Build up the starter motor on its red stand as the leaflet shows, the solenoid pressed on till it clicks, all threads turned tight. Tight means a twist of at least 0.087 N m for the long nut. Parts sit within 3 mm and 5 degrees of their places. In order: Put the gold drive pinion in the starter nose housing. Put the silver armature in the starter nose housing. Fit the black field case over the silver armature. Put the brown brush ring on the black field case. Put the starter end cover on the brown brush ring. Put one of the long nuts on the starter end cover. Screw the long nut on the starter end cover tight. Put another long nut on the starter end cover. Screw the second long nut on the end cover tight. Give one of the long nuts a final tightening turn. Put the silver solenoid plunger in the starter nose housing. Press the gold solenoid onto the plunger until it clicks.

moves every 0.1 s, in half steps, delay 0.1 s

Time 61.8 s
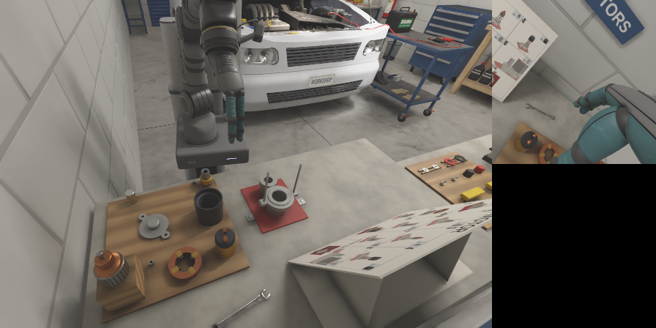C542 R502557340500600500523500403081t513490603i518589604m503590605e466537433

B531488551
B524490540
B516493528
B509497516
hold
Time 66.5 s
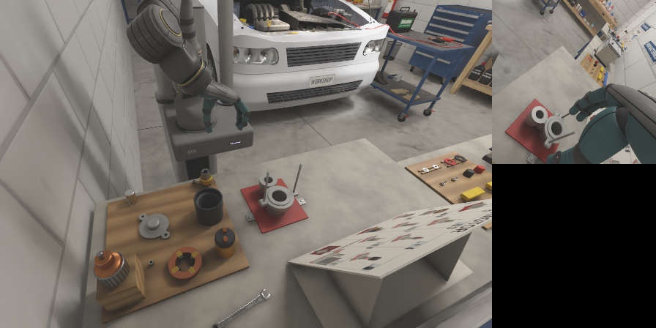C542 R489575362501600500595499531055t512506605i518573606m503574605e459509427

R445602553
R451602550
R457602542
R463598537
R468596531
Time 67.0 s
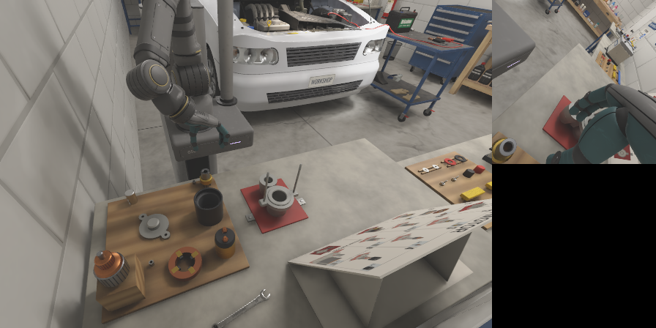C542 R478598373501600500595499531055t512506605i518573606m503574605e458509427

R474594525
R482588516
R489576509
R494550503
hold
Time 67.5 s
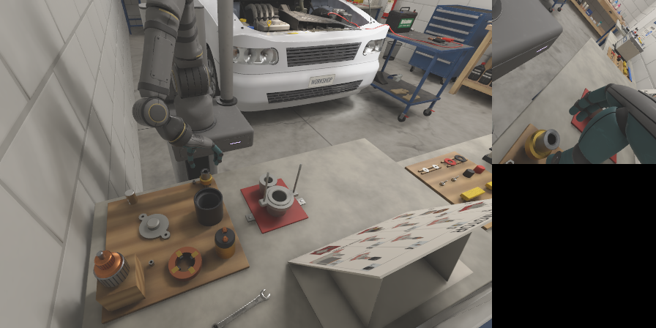C542 R474617377500600500595500531055t512506605i518573606m503574605e462511416

hold
R500500500
hold
Rt501501500i500499500m500497500
R501506499t501507500i500493500m500492500
R501516499t500510500i500489500m500488500
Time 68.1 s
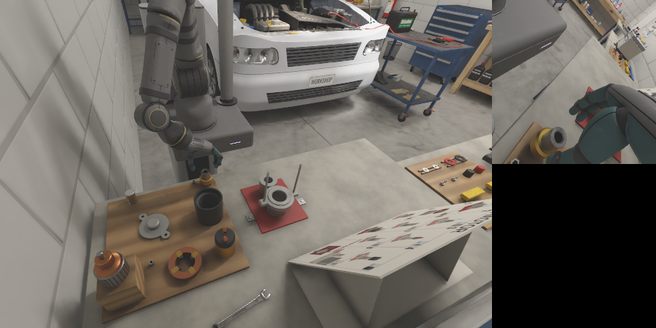C542 R474617377500600500595500531052t513507605i518572606m503571605e463511415

R501524499t500510500m500495500
R500526500t500503500i500495500m500495500
R500522500t500503500i500498500
R500516500t500503499i500496499m500497500
R499510499t500502500i500499500m500499500
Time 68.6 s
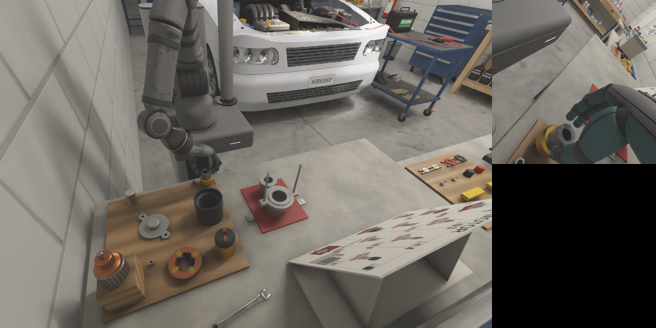C542 R475622377500600500595500531032t513517605i518561605m504562605e464513411

Rt500501500
hold
hold
Rt500503500i500496500m500497500
Rt500506500i500494500m500495500
Ri500493500
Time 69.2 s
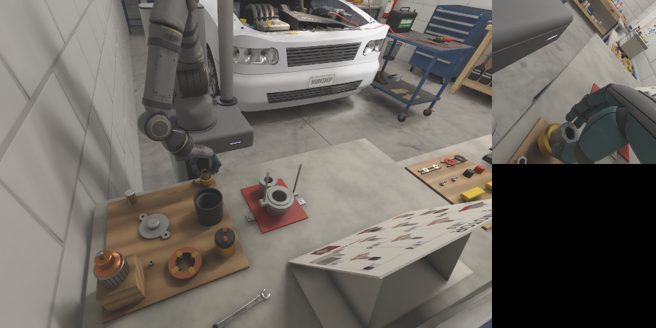C542 R474623377500600500595500531027t513519605i518559606m504559605e464513410

Rt500506500i500493500m500495500
Rt500505500i500493500m500495500
Rt500500499i500499499m500495500
Rt500505498i500495498m500499499
Rt501513496i499492497m500498498
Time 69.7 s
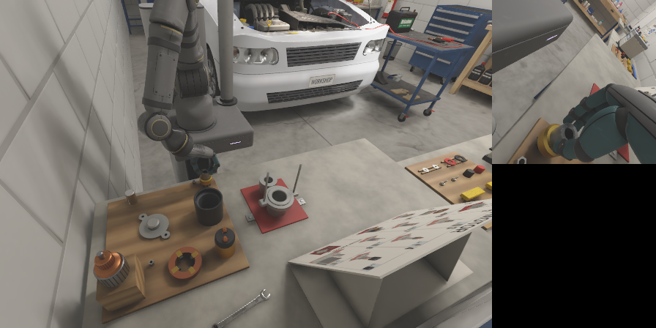C542 R475623377500600500595500531021t513521605i518554606m503555606e464513410

Rt502520494i499488496m500497498
Ri499488496m500495498
hold
hold
R504478498
R511458500
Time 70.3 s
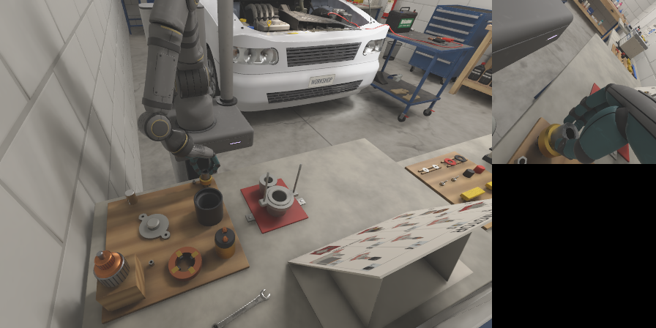C542 R475622377500600500595500531018t513523604i518553605m503555605e464513411

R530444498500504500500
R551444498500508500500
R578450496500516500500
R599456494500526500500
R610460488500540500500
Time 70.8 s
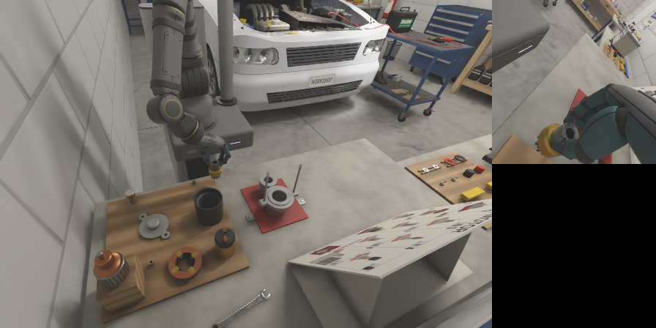C542 R487611377499600500597501523018t513523604i518553605m503555605e461509423

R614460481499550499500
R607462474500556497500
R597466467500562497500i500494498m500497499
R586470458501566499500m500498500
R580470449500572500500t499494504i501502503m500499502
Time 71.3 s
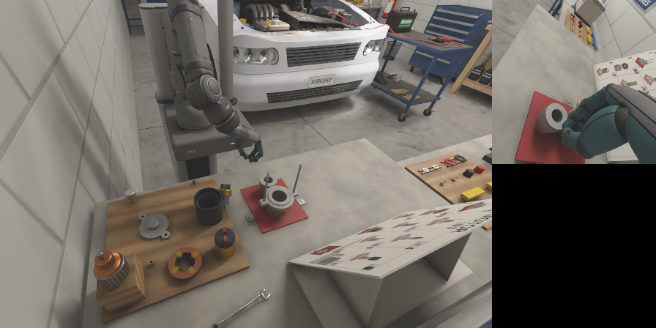C542 R510603371499600500598501480000t514537601i517544603m503550603e459509430

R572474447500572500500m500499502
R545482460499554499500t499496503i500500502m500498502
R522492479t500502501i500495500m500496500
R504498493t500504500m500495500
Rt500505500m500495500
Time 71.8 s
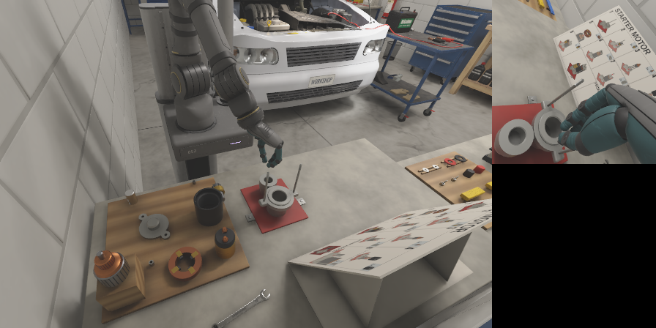C542 R520600364500600500586501449000t513533604i518543606m503546605e461509430

R499500499m500496500
R483514498t500499501i500503501m500502501
R460532496t500485502i501516502m500516502
R442550492504498501500t500473500i500526500m500528500
R435556491509494503500t500473499i499526499m500522499
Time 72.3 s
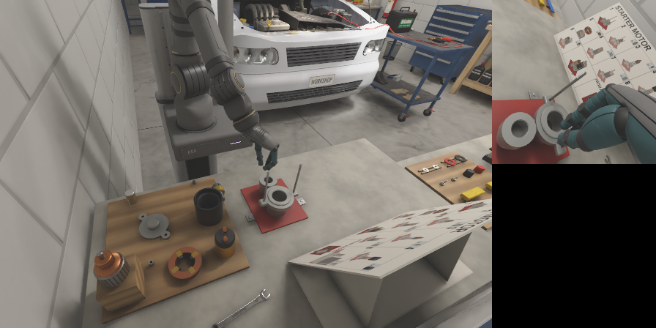C542 R514604364500600501586501449021t513523606i519555608m503557607e461509428

R444548489514486505500i499519497m500517498
R457536490522478509500
R470528491527472512500i500504499
R476524494530472515500
R477522492530472517500
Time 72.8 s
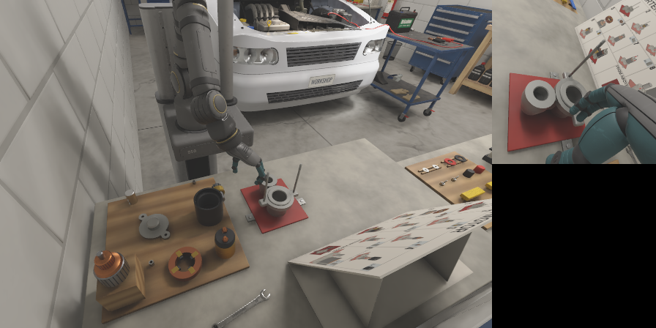C542 R505613363492598516592514464057t512505605i518574605m503574605e468511417

R477522492529472519500
R479522494528470520500
R479522494528470520500
R477522495526472522500
R477524495525472523500
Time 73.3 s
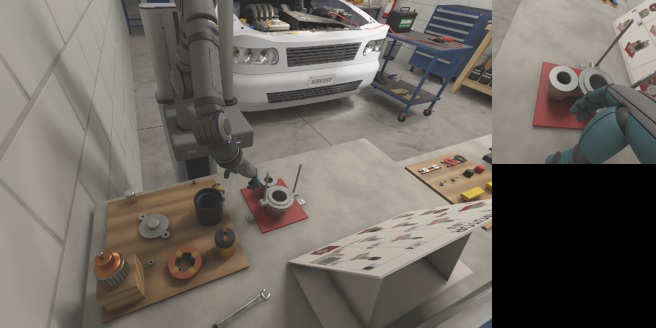C542 R499618362471590533594533490057t512505605i518574605m503574605e475517405

R479524496522472523500
R481524496522470523500
R481522496519472523500
R481520496519474523500
R484518496515478519500
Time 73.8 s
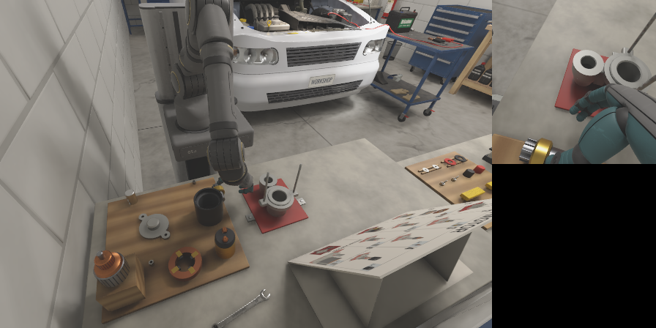C542 R494622361448577538585549517057t512505605i518574605m503574605e483525396

R489514498512484517500
R493508499506490511500
hold
hold
hold
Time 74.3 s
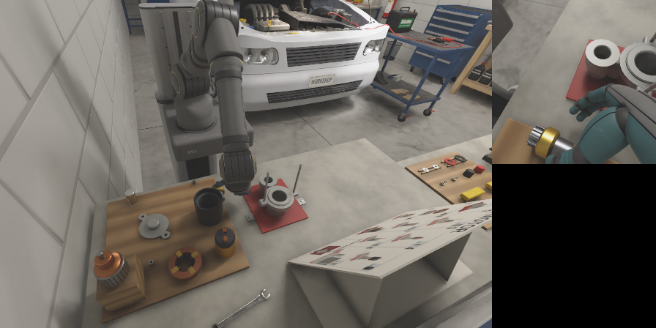C542 R492624361439570537580555526057t512505605i518574605m503574605e486529393

R492508503499498499500t500504500i500496500m500496500
R486516509t500505500i500497500m500498500
R482520510t501521498i500487499m500493499
R481520512t500501500i500499500m500499500
R479522511500498500500t501515498i500489499m500493499
R479522511t500492500i500504500m500501500
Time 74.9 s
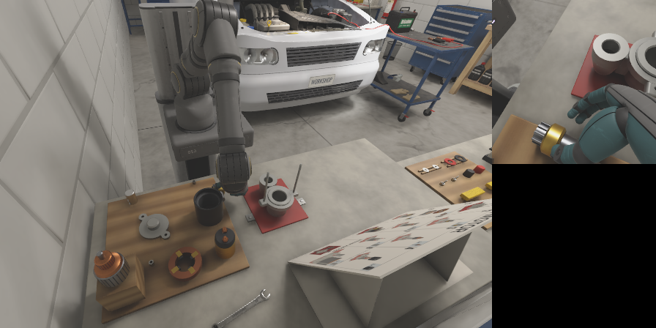C542 R489628363440571536580555526040t513515604i518567605m503569605e485529393

R480522509
R483520509m500503501
R488514507
hold
hold
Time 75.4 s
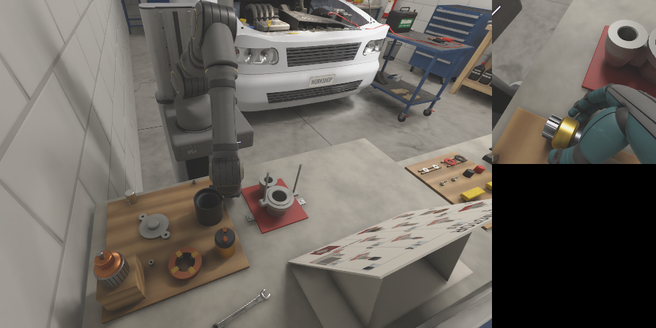C542 R486632365439571536579555527047t513509604i518569605m503570605e485529392

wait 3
Rt500506500i500495500m500495500
hold
Rt500506500i500495500m500495500
Rt500504500i500495500m500495500
Rt500504500i500496500m500495500
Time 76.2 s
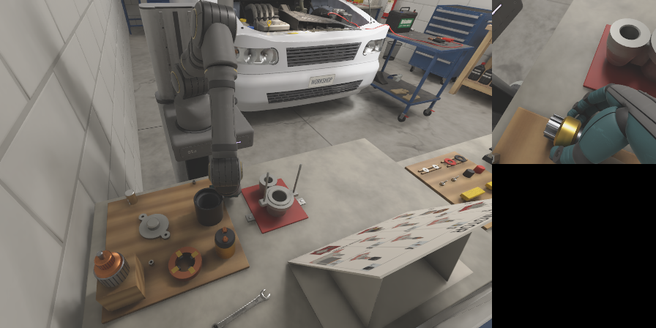C542 R486632365439571536579555527037t513515604i518564605m503565605e485529392

Rt500499500i500501500m500495500
Rt500505499i500498499m500499499
Rt501511498i500494499m500498499
Rt501517496i500490498m500496498
Rt501515497
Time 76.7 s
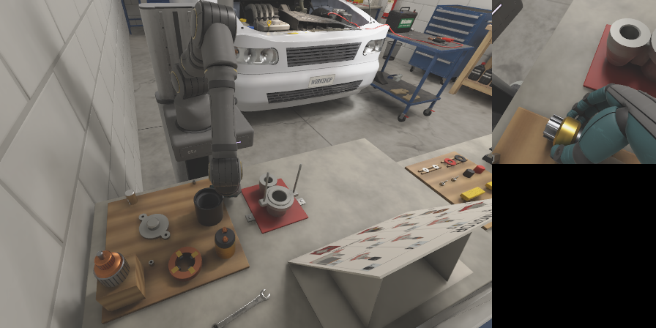C542 R486632365439571536579555527034t513516604i518562605m503563605e485529392

Rt501516497i499490498m500493498
Rt501515497i499489498
hold
hold
R501470499
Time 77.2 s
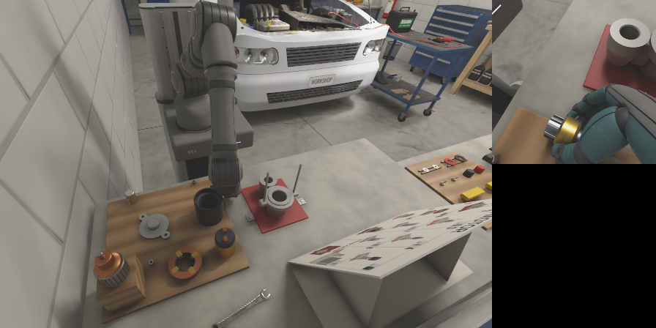C542 R486632365439571536579555527033t513517604i517562605m503562605e485529392

R504440498
R510414498
R516408501
R526408502e491468541
R534412502499502499500e494472538
